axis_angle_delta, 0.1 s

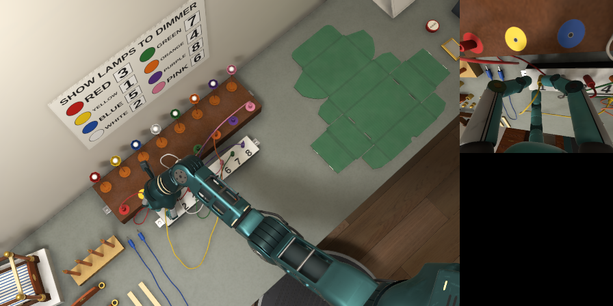R 635 -70 842, -2 20 -98, -87 -49 -8, 21, tips 0 -18 153, 16 9 153, -16 10 152. Base. Camera 352 89 2211, 13 -27 -96, -91 -41 0

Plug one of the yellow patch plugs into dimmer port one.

position: -1.0 0.1 3.0; rotation: -0.74 0.03 0.67 1.5; gripper: 2.0; thumb: 0.0 0.0 0.0; index: -0.1 -0.1 0.0; middle: 0.1 0.0 0.0
base: 0.0 0.0 0.0
